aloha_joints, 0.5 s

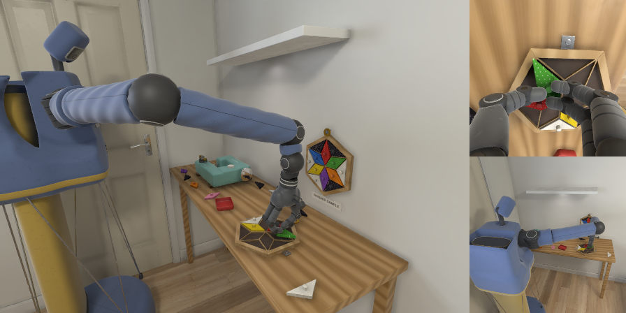R joints 104 71 -122 77 -75 16 -79, 674 -753 859, -6 13 -99, -99 8 8, 2, tips 0 -13 159, 15 14 161, -15 7 159. Torso joints 709. Base. Camera 162 -1351 1355, 47 84 -27, 87 -50 -4
[1.809, 1.237, -2.137, 1.345, -1.303, 0.282, -1.382, 0.01, 0.000, -0.013, 0.159, 0.015, 0.014, 0.161, -0.015, 0.007, 0.159, 0.709, 0.000, 0.000, 0.000]

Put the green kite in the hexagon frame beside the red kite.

[1.808, 1.264, -2.133, 1.395, -1.280, 0.245, -1.380, 0.00, 0.000, -0.010, 0.158, 0.015, 0.010, 0.159, -0.015, 0.008, 0.159, 0.709, 0.000, 0.000, 0.000]
